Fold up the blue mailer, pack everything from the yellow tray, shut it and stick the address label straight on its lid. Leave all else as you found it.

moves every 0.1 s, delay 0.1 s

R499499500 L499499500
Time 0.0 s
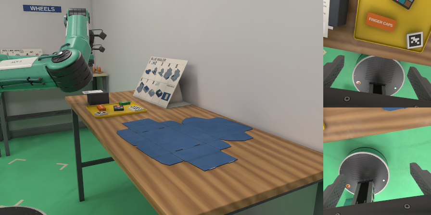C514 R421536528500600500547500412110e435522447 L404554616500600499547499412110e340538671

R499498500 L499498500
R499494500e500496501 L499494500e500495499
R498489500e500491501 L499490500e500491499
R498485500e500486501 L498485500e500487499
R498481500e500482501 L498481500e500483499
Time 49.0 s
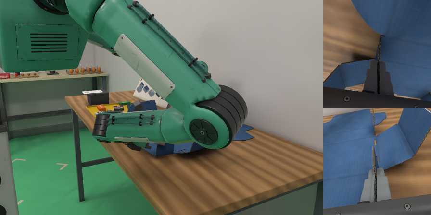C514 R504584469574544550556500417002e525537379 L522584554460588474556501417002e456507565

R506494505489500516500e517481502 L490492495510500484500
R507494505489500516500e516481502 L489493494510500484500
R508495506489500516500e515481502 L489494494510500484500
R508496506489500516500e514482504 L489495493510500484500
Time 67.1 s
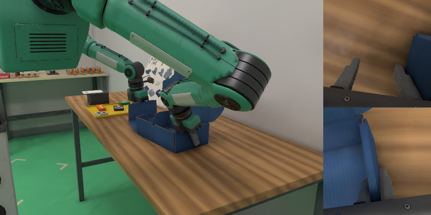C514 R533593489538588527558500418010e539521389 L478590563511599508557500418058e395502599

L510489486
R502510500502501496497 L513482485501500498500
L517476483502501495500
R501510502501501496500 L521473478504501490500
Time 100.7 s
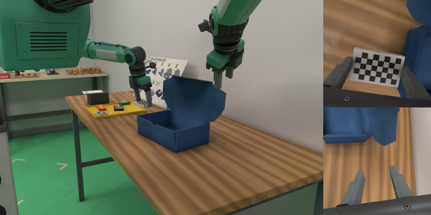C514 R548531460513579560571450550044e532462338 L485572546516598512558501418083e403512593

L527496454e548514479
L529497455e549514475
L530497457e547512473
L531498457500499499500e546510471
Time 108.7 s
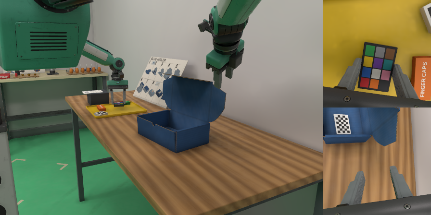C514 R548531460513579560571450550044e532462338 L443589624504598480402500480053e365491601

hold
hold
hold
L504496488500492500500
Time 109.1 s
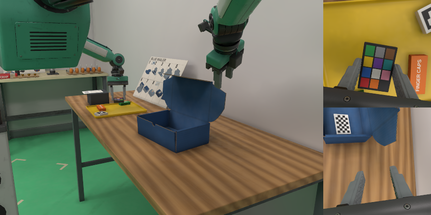C514 R548531460513579560571450550044e532462338 L443585624504598480402500480053e364489601

L510494476500484500500
L512493471500482500500
L512493471500482499500
L512493472500482499500
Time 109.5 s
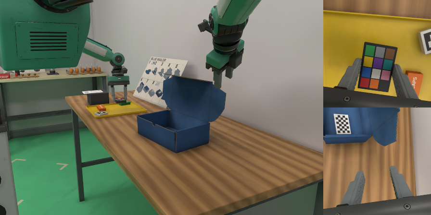C514 R548531460513579560571450550044e532462338 L447583615508598481409500459053e361488600

L512493472500482500500
L512492472500481500500e501497501
L512492471500481500500e502497501
L511493471500482500500e503499501
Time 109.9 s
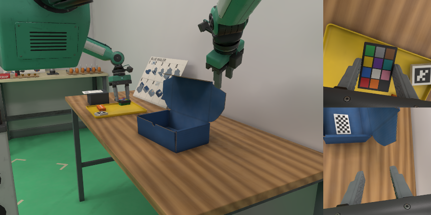C514 R548532460513579560571450550044e532462338 L452580604513598484421501439053e360487600

L512494472500482500500
L512493472500481500500
L512493471500481500500
L512493472500482500500
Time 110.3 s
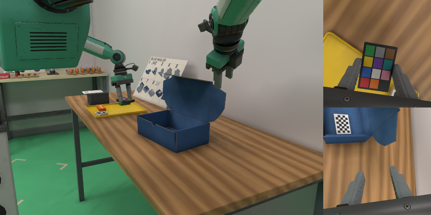C514 R548532460513579560571450550044e532462338 L457578592517598488441500419053e362487600

L512493472500482500500
L512493471500481500500
L512493472500481499500
L512493471500481499500
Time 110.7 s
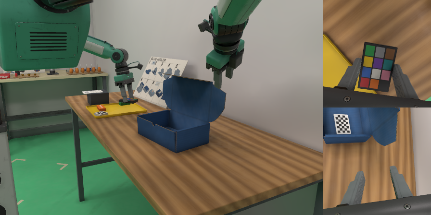C514 R548531460513579560571450550044e532462338 L464575578520598494469500405053e367491601

L512494471500482500500
L514494470500482500500
L517494468500481500500e530513500
L520495466500481500500e536515498
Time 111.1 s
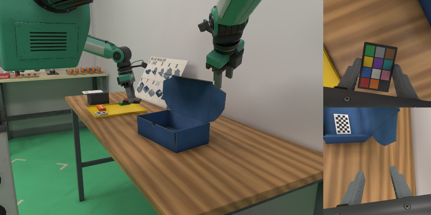C514 R548532460513579560571450550044e532462338 L470572566521598500497500400053e376496601

L523495462500482500500e542519495
L526496459500482500500e548523491
L530497458500482499500e553524487
L531498457500482499500e555524483
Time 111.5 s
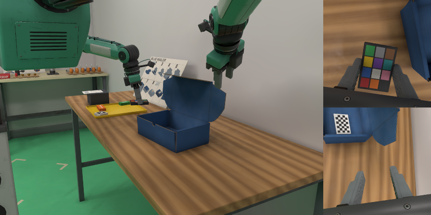C514 R548532460513579560571450550044e532462339 L481571549520598505524500403053e396505598

L531498457500483500500e556523479
L530498457500483500500e554521475
L529501459500483499500
L523516470500487499500
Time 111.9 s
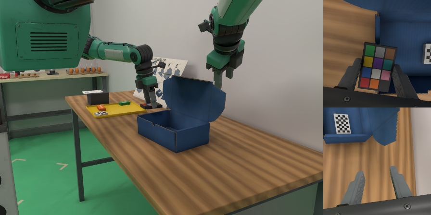C514 R548531460513579560571450550044e532462338 L495570530517598510549500413053e419515587

L515534481500491500500
L506545494
L499548502500499499500e495517491
L497540504e494512494
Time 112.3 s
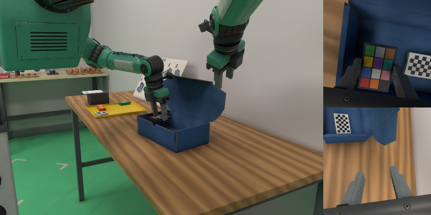C514 R548532460513579560571450550044e532462338 L501586523516598513559501419053e423524579

L498528503e496509495
L498514501
hold
hold
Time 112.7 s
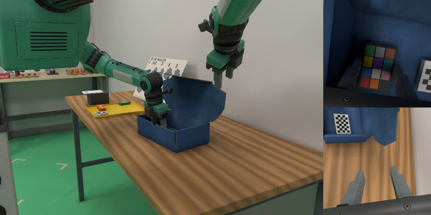C514 R548532460513579560571450550044e532462338 L500596524517598512559500419053e422526578

hold
L499500500500500500514
L499500500500500500510
hold
hold
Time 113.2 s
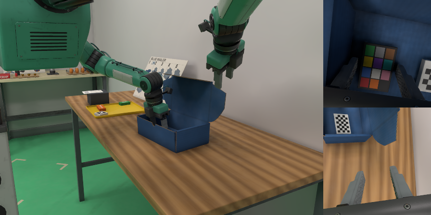C514 R548532460513579560571450550044e532462338 L500596524516598512559500419067e422526578

L499496500
L498476499
L498454497
L497444497e509479510
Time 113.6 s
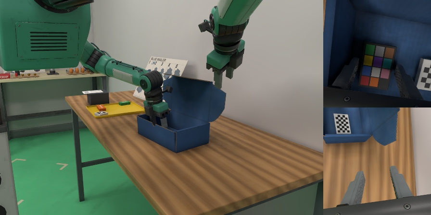C514 R548532460513579560571450550044e532462338 L500589524517598512559500419063e423524580

L495446500500501500500e507477512
L485461516500507500500
L474480532500513501500
L468493542500516501500
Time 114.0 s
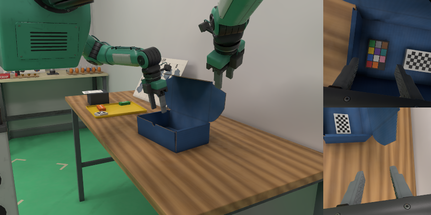C514 R548532460513579560571450550044e532462338 L498571525517598512555500417063e421516585

L466499545500517500500
L466501545500518500500e445475523
L467501543500518500500e447473519
L467501544500517500500
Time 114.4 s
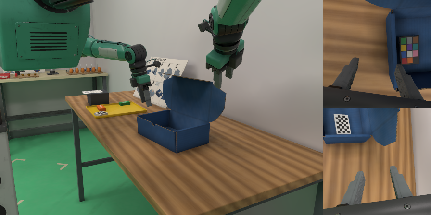C514 R548531460513579560571450550044e532462338 L482570547520598506529500404063e393504598

L466501544500517501500
L466500545500518501500
L467501544500518500500
L467501544500518500500
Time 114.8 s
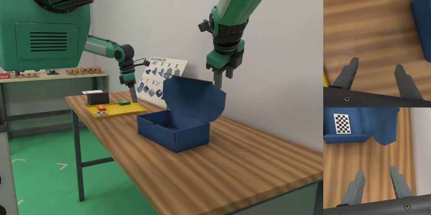C514 R548531460513579560571450550044e532463338 L468571566521598501503501400063e370493601

L468502543500518500500
L469502539500519500500
L470503537500519500500
L472504534500519500500
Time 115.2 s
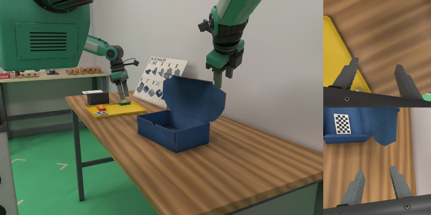C514 R548531460513579560571450550044e532463338 L456572582521598496479501402063e358487600

L473504532500519500500
L473504531500519501500
L473504531500519501503
L473505531500520500500
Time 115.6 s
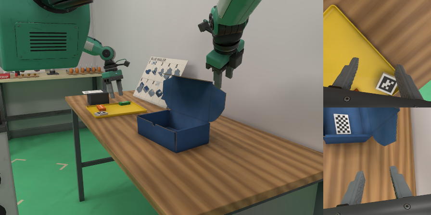C514 R548531460513579560571450550044e532463338 L443574599518598490449500414063e347481597

L474504531500520500496
L474504532500519500500
L474504531500519500496e498494500
L474504531500519500500e500497500
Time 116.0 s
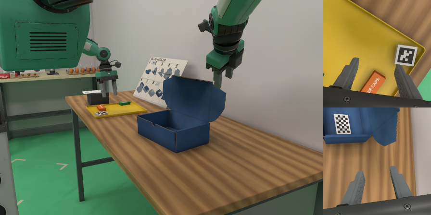C514 R548531460513579560571450550044e532462338 L433576611515598485429500430062e345480596

L474503532500519500500
L473505530500519500500
L475504528501518500500
L484502518501512500500
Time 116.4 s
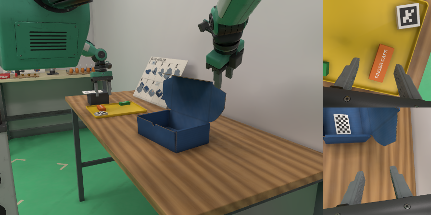C514 R548531460513579560571450550044e532462339 L422578625510598481412500453060e344479596

hold
hold
hold
hold
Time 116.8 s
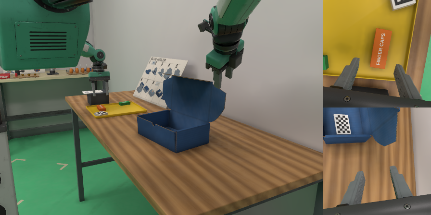C514 R548531460513579560571450550044e532462339 L418579630508598481407500462060e345479596

hold
L500520491
L500540484
L502540484
